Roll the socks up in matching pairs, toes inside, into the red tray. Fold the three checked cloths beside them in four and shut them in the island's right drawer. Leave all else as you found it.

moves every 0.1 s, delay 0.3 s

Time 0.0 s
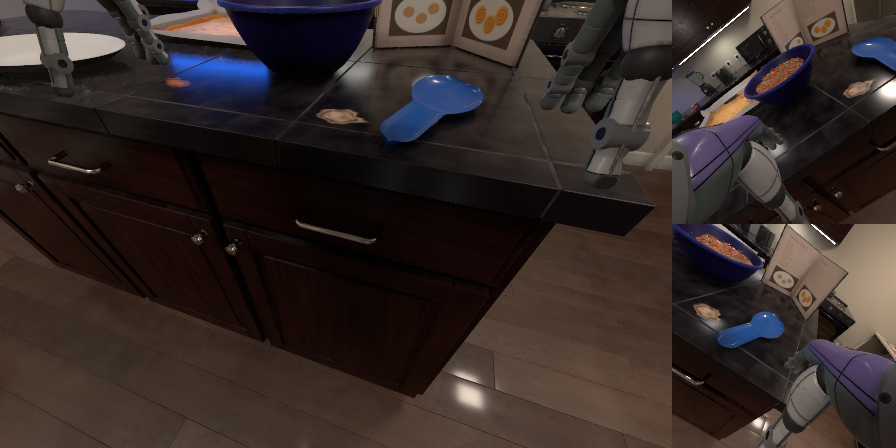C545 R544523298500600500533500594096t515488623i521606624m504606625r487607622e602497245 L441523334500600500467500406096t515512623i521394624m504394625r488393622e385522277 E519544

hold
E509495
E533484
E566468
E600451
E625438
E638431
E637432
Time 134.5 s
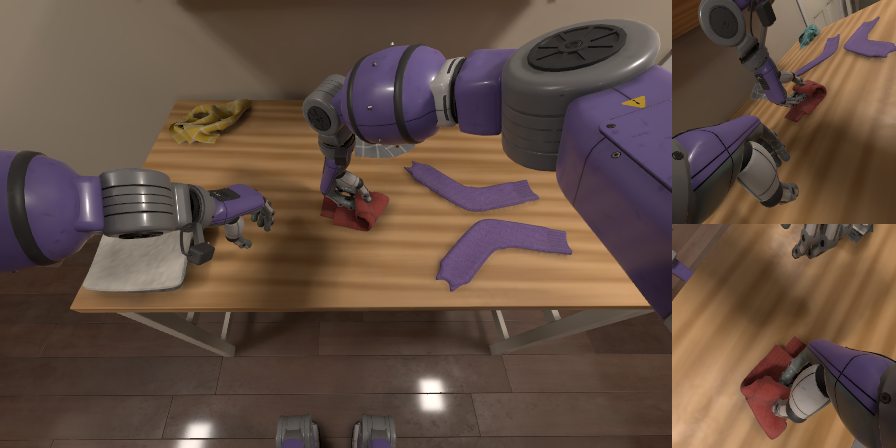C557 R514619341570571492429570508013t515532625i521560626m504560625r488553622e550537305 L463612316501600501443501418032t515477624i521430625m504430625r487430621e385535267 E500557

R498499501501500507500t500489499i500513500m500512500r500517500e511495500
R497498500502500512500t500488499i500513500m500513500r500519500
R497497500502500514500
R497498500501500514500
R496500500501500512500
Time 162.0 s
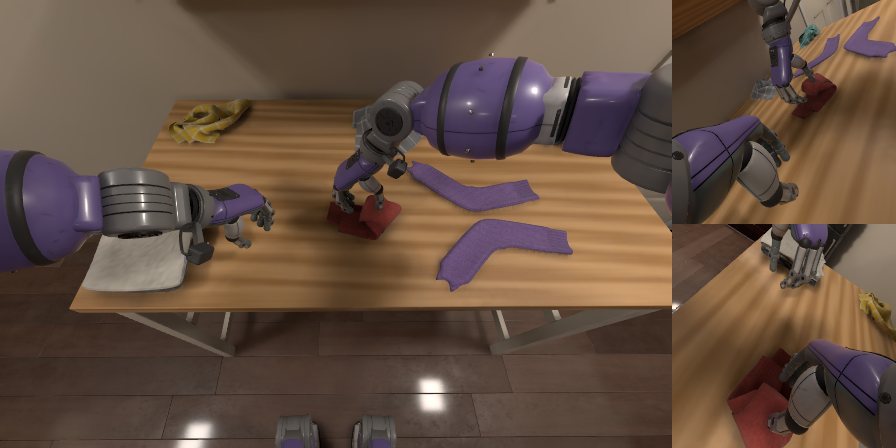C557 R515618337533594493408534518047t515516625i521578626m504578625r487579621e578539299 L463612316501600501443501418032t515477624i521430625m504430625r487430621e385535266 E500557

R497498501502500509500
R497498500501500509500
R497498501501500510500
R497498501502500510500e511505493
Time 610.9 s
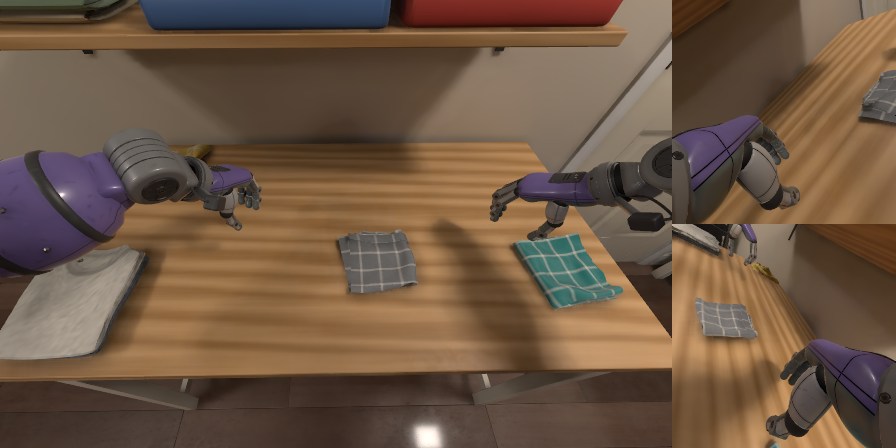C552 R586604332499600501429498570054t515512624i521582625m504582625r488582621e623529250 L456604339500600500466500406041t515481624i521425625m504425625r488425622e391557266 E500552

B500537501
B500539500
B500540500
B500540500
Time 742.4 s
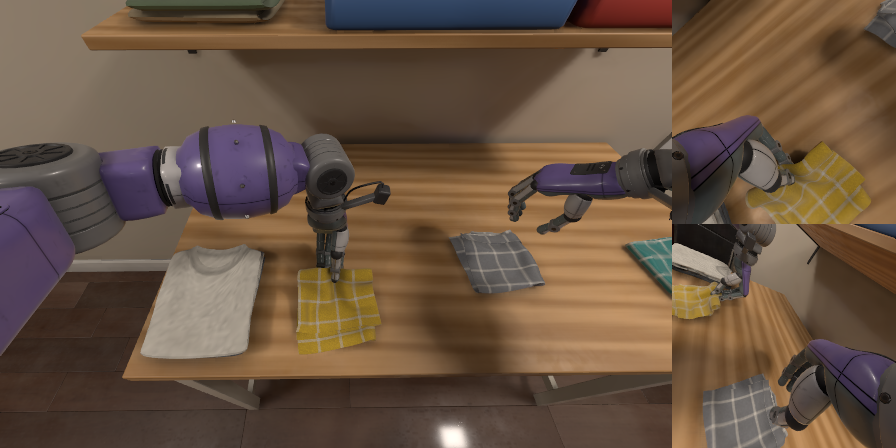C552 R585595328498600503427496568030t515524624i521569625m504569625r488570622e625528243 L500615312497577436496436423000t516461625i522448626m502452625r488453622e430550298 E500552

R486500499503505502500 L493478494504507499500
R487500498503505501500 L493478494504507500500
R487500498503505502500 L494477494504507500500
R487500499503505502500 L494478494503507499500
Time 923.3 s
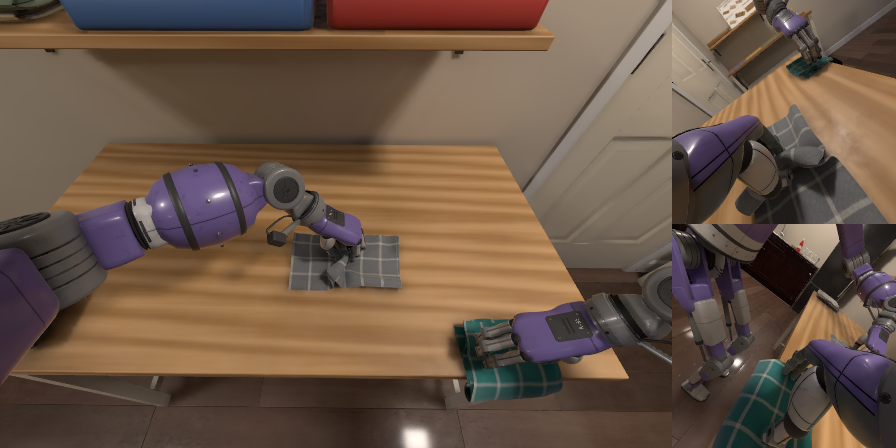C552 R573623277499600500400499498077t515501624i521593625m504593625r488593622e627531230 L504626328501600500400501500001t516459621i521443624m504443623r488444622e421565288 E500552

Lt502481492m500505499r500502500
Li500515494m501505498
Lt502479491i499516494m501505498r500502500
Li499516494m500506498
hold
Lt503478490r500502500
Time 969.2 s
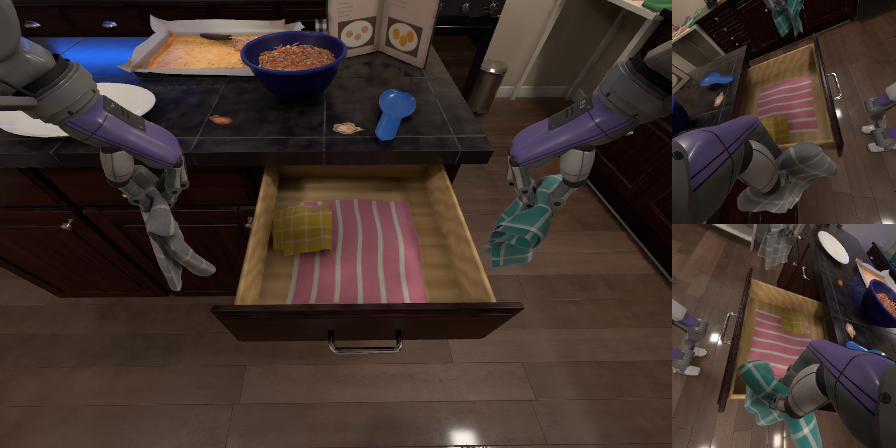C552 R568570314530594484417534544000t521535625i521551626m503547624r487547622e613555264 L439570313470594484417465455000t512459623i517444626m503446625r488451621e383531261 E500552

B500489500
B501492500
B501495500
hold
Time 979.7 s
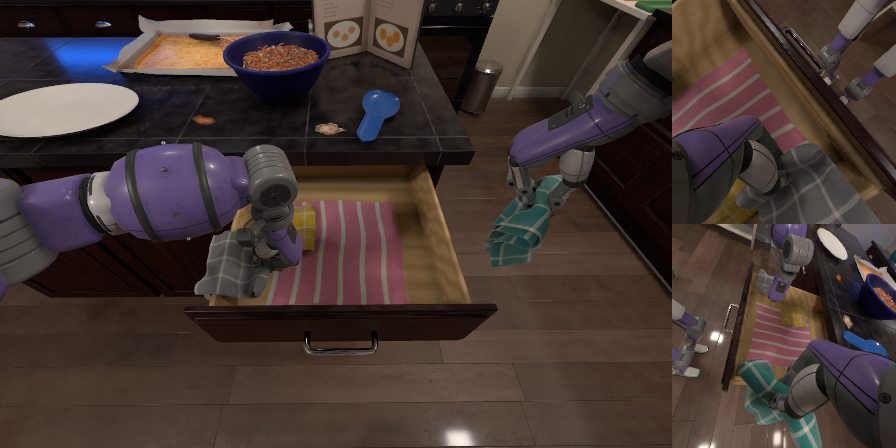C552 R568570314530594484417534544000t521535625i521551626m503547624r487547622e612555264 L464619318432573500427432500000t513459623i517444626m503446624r488451621e413555289 E500552

hold
hold
hold
hold
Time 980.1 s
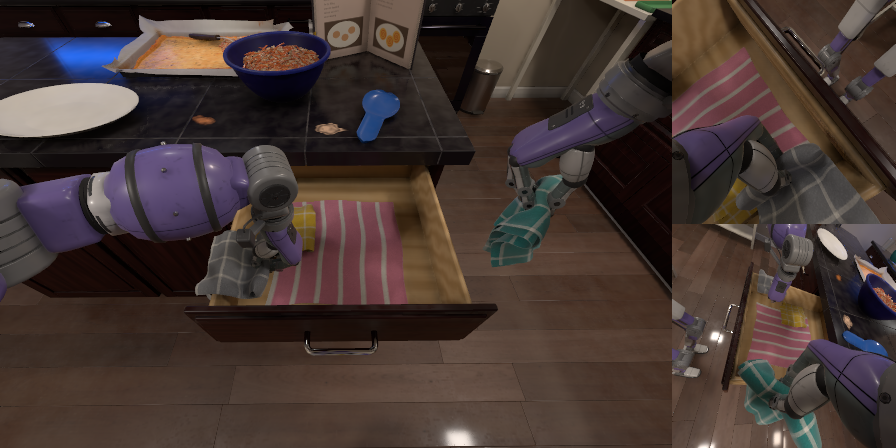C552 R568570314530594484417534544000t521535625i521551626m503547624r487547622e612555264 L463619318432573500427432500000t513459623i517444626m503446624r488451621e413555289 E500552

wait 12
L504506499
L507512499
L509515498
L509514499
L509515499
L509515499
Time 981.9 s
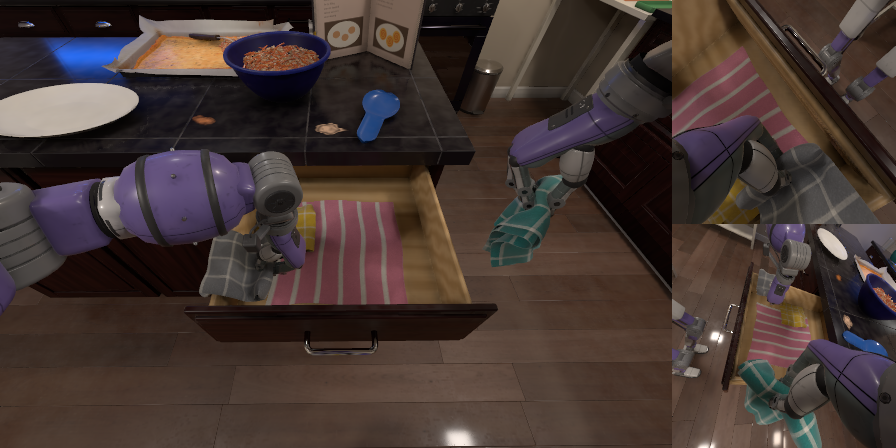C552 R568570314530594484417534544000t521535625i521551626m503547624r487547622e612555264 L466623317432573500427432500000t513459623i517444626m503446624r488451621e416557289 E500552

L511514499
L513512499
L515513498
L515512498
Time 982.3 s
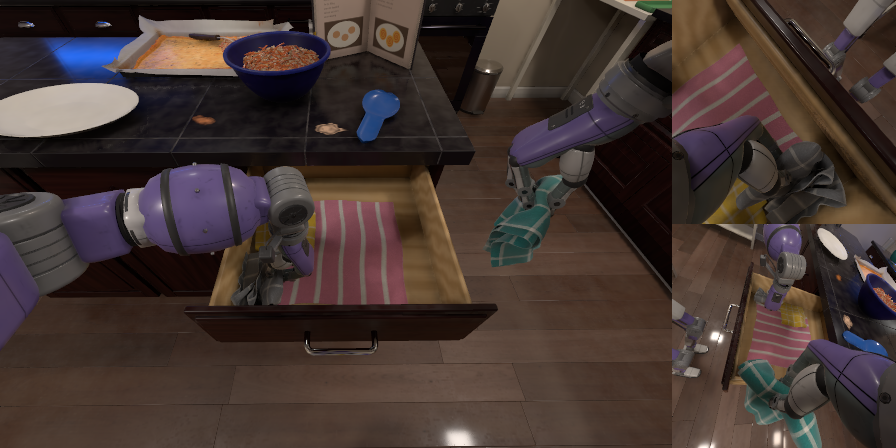C552 R568570314530594484417534544000t521535625i521551626m503547624r487547622e612555264 L470629317432573500427432499000t513459623i517444626m503446624r488451621e420560290 E500552

L515508499
L516504500
L516502499
L515501499
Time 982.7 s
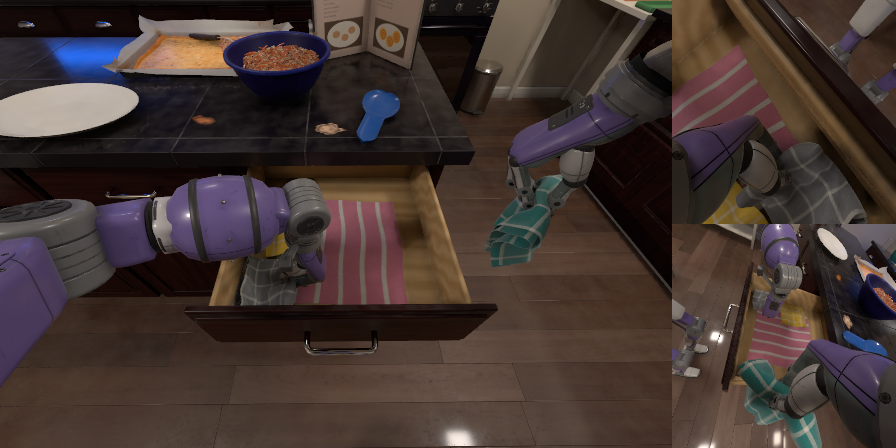C552 R568570314530594484417534544000t521535625i521551626m503547624r487547622e612555264 L476633316432573500427432500000t513459623i517444626m503446624r488451621e426564291 E500552

L514501499e512499505
L512501500500500499500
L510500500
L509500500500500498500
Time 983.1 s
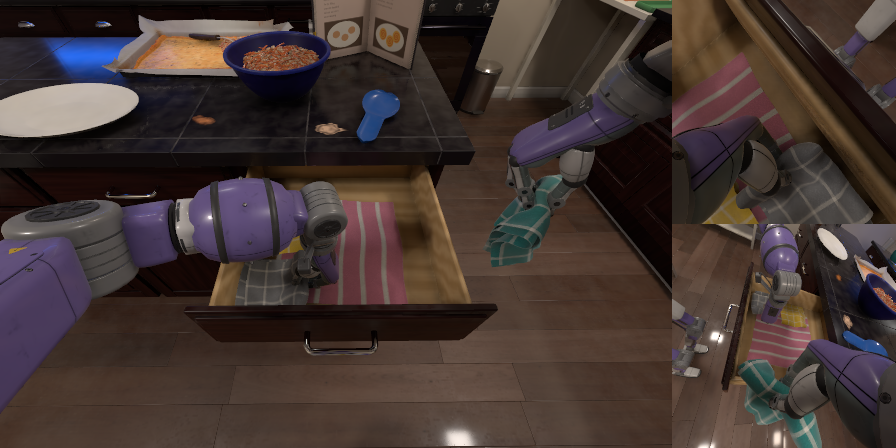C552 R568570314530594484417534544000t521535625i521551626m503547624r487547622e612555264 L482634316432573500427432500000t513459623i517444626m503446624r488451621e431564293 E500552

L506500500
hold
hold
hold
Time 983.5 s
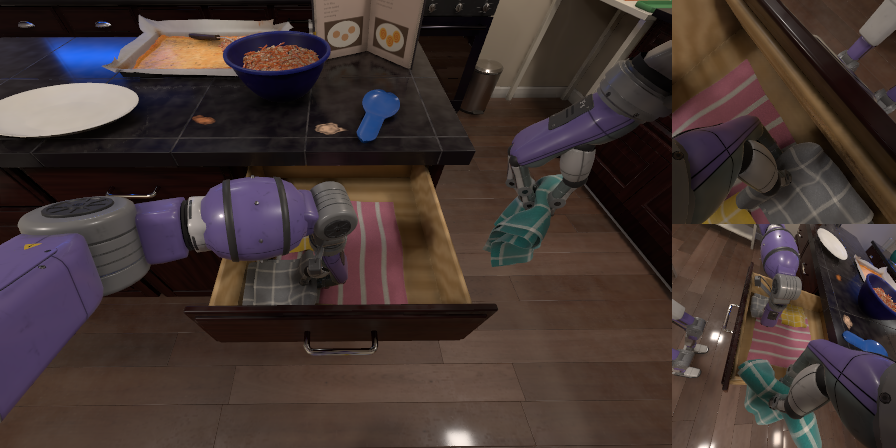C552 R568570314530594484417534544000t521535625i521551626m503547624r487547622e612555264 L486634316433575500425433500000t513459623i517444626m503446624r488451621e433565293 E500552

hold
L499499500t505479491i503517493m501505497r499498501
L498498500t503494497i503506497m501497499r499491501
L499497500t502510501i503492500m500488501r500483501
L500497500500500498500t501516502i502487500m500486501r500481501
L503497501500500497500t501518502i502485500m500489501r501489499
L506498501500500496500t500509501i501493500r500495499
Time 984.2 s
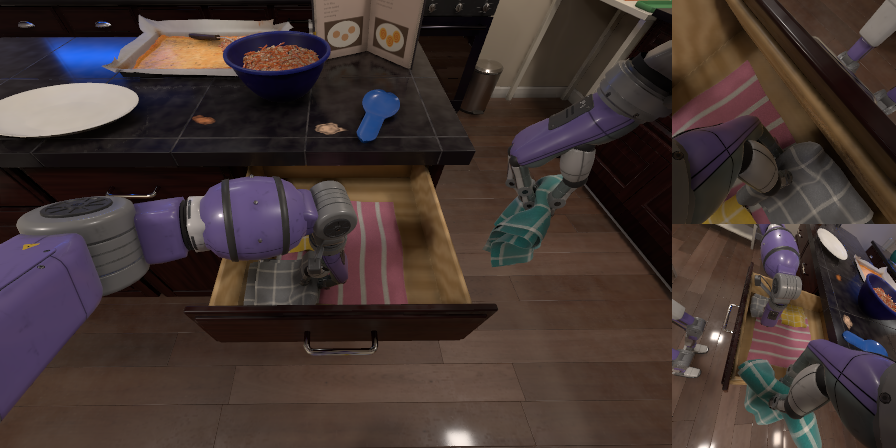C552 R568570314530594484417534544000t521535625i521551626m503547624r487547622e612555264 L485633316433575500425433500003t515461622i520443625m504441624r487442622e433564293 E500552

L509498500500500494500
L510497499500500493500
L511497499500500492500
L512497500500500491500
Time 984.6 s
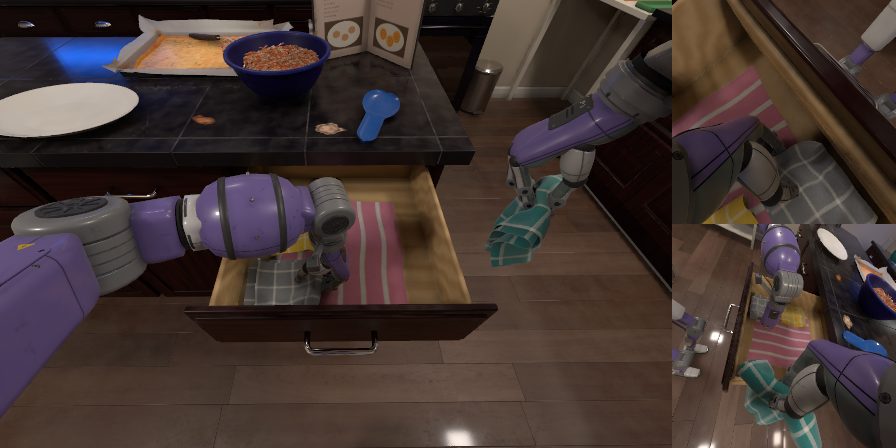C552 R568570314530594484417534544000t521535625i521551626m503547624r487547622e612555264 L488632316438579500421438500031t515476625i521430625m504431625r487430622e432564293 E500552

L513497500500500490500
L514495500500500490500
L511489500500500488500
L507482500500500486500
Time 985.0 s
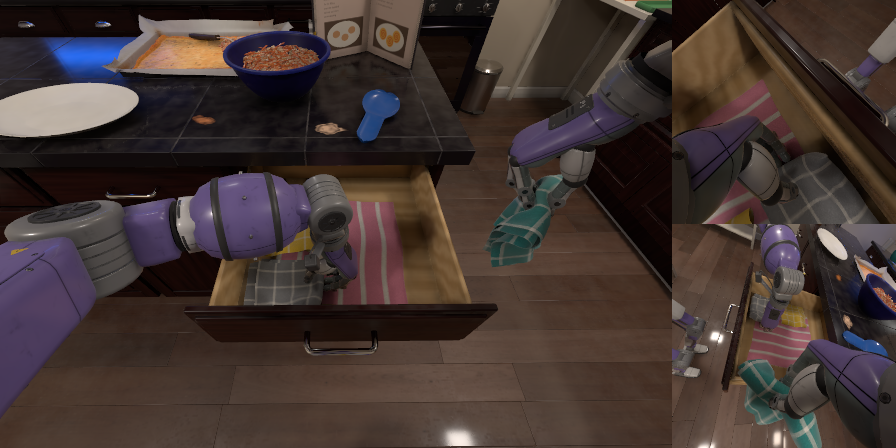C552 R568570314530594484417534544000t521535625i521551626m503547624r487547622e612555264 L493631316449586500414449500031t515476625i521430625m504430625r487430622e430565292 E500552

L500474500500500485500
L496471500500500485500
L496480501500500490500
hold
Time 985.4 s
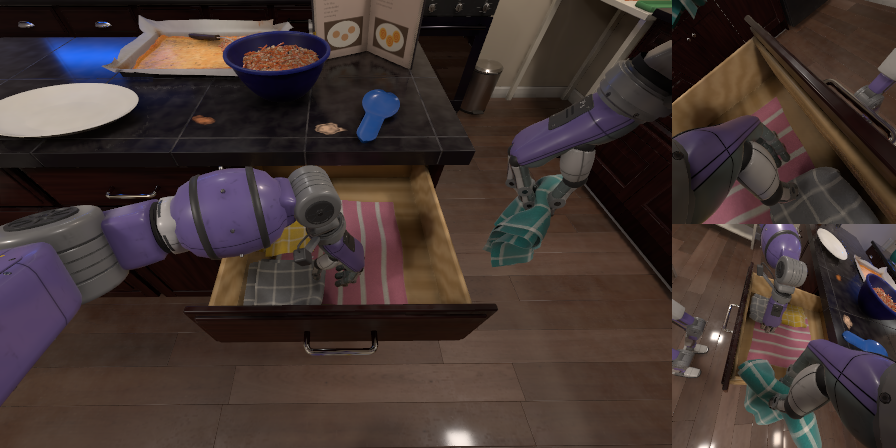C552 R568570314530594484417534544000t521535625i521551626m503547624r487547622e612555264 L497624316466594500406466500031t515476625i521430625m504430625r487430622e424565289 E500552

hold
hold
hold
hold
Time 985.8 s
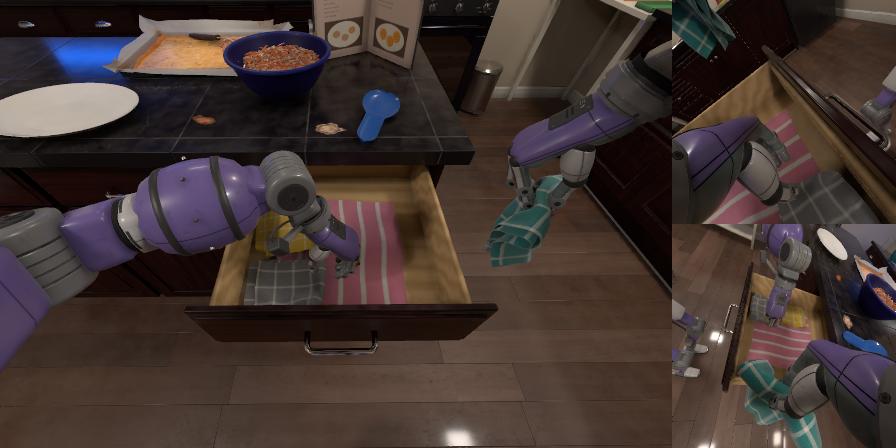C552 R568570314530594484417534544000t521535625i521551626m503547624r487547622e612555264 L496620316474597500403474500031t515476625i521430625m504430625r487430622e419564288 E500552

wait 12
R503504506499497498500e500495503 L496491499500500498500
R506507512498493496500e499491507 L492482499500499496500
R507509516498492495500e499489509 L490477500500499496500
R507509516499492495500e498490509 L490478500499499496500
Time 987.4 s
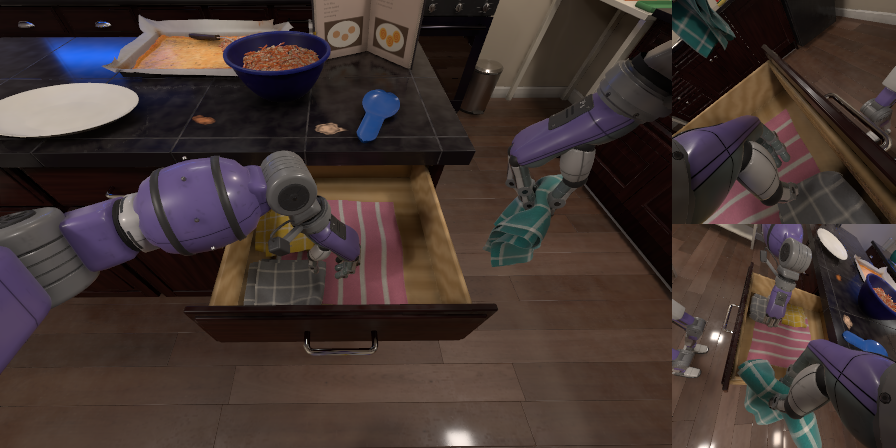C552 R569570314531594484416535542000t521535625i521551626m503547624r487547622e612555265 L496618316475597500403475500031t515476625i521430625m504430625r487430622e418564287 E500552

R508509516499491495500e498490509 L490477499499499496500
R507508515498491495500e497489509 L491477499500499496500
R507510515498492494500e496490510 L490478499500498496500
R507509515499492495500e496490509 L489479500500498496500
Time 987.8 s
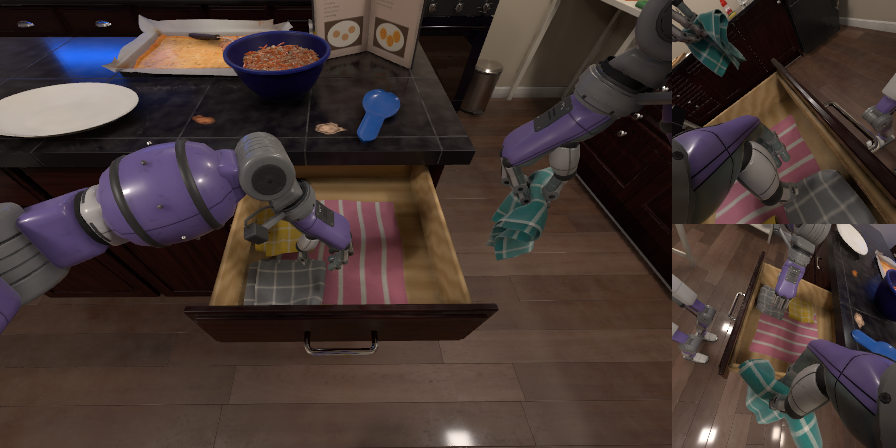C552 R572574321540591486415542531000t520535625i521551626m503547625r487547622e611550268 L492609316481598500402481498031t515476625i521430625m504430625r487430622e412560285 E500552

R506510514499493495500e497492508 L484485499500498497500
R504510512500494496500e497492507 L478489500500498497500
R503511510500495496500e497497505 L475493499499497498500
R504510510500495496500 L475493499500497498500
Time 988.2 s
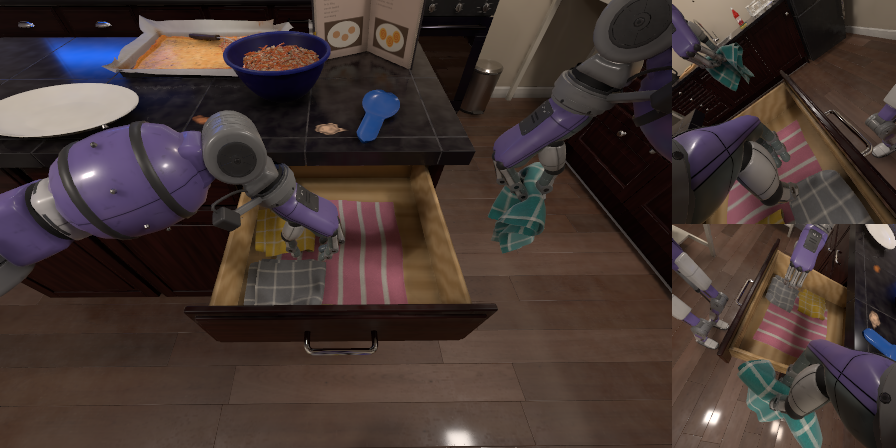C552 R576578327548587488415549520000t520535625i521551626m503547625r487547622e609546272 L487600315486599500401486496031t515476625i521430625m504430625r487430622e405556282 E500552

R504512510500495496500 L476494498500497498500
R504511511500495496500 L475493499500497498500
R504511511500496496500 L474493499500497498500
R504511511500496496500 L474493499500496498500
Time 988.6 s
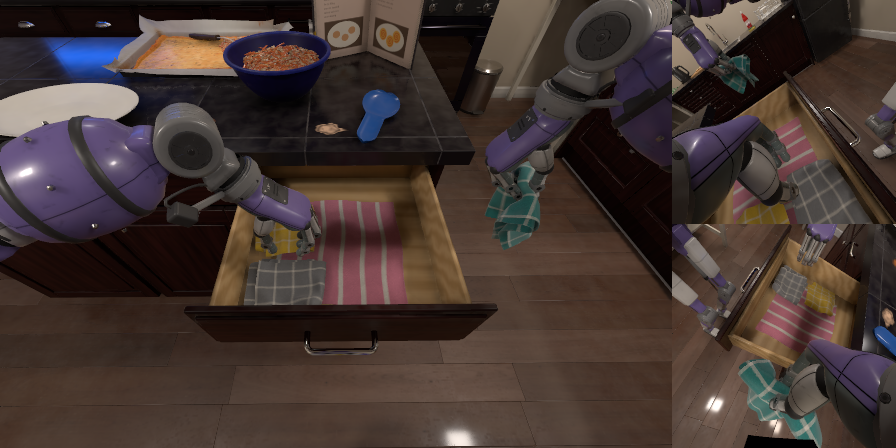C552 R577582332554584492417554514000t520535625i521551626m503547625r487547622e608546275 L477598315490599500401490491031t515476625i521430625m504430625r487430622e397554275 E500552

R503511510499495496500 L475493499500496498500e483488482
R504511510499495496500 L475493499500497499500
R504511510500495496500 L475493499500497499500
R504511510500495496500 L475494499500497498500
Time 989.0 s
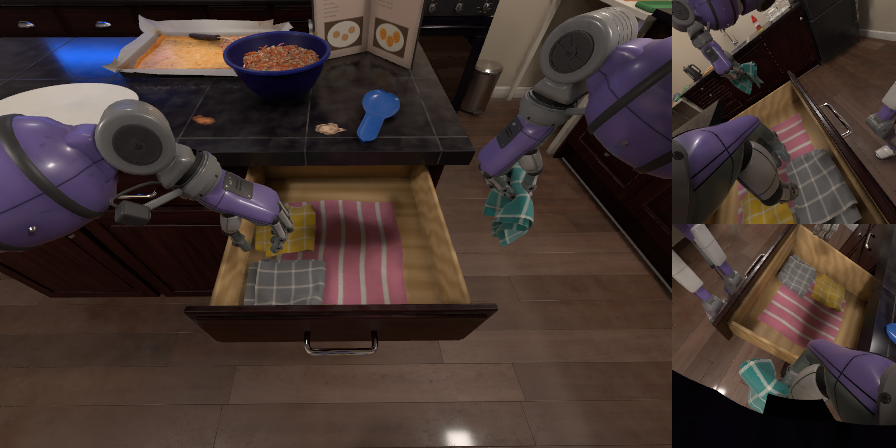C552 R579587336559581495420559508000t520535625i521550626m503547625r487547622e605547278 L467595314493600499401493486031t515476625i521430625m504430625r487430622e389550267 E500552

R501511508500497497500 L474496497500497498500
R499511505500498498500 L473499496500496499500
R499511503500499498500 L472500495500496499500
R499510503500499498500 L472500495500496499500
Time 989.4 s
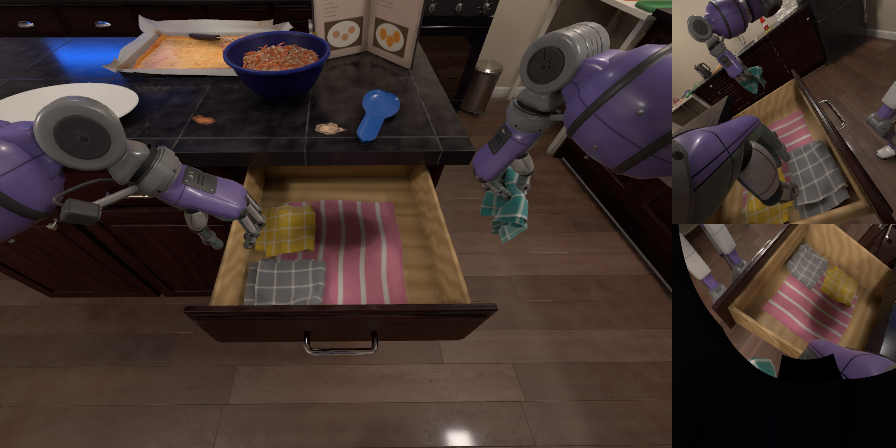C552 R581591340563578498422563503000t520535625i521551626m503547625r487547622e602548280 L456592314495600499402495482031t515476625i521430625m504430625r487430622e384546259 E500552

R498510503 L472500495500496499500
R498511504501499499500 L471500495500496499500
R498511503501499498500 L472501495500496499500
R498510503500499498500 L472500495500496499500
